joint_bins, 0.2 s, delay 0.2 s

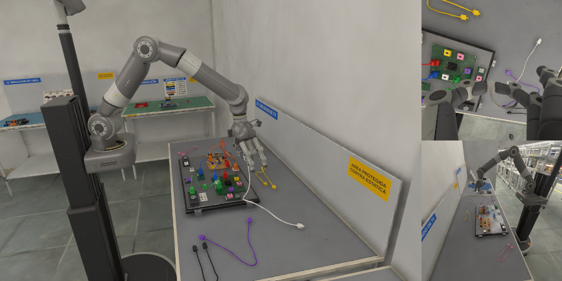R joints 17 33 -1 93 -16 54 46, 644 -201 241, 10 -6 -99, 21 -97 8, 9, tips 0 -19 157, 30 95 176, 0 14 159, -30 95 176. Torso joints 882. Base. Camera 302 -1188 739, 18 92 -36, 98 -21 -6

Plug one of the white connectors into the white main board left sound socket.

125 115 138 144 116 130 89 0 128 128 128 128 128 128 128 128 128 128 128 128 128 128 128 128
